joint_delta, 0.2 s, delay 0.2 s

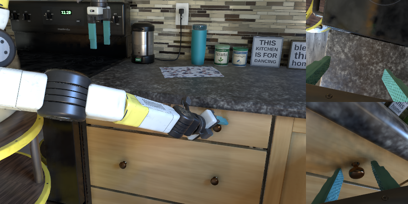R joints -16 99 51 44 39 8 16, 740 468 43, 37 85 -37, 71 0 71, 60. L joints 68 4 1 108 -4 59 -65, 243 568 304, 0 0 -100, 0 100 0, 110. Camera 811 -546 484, -28 90 -33, 95 30 1

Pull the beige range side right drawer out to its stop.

R499498496500501502503457
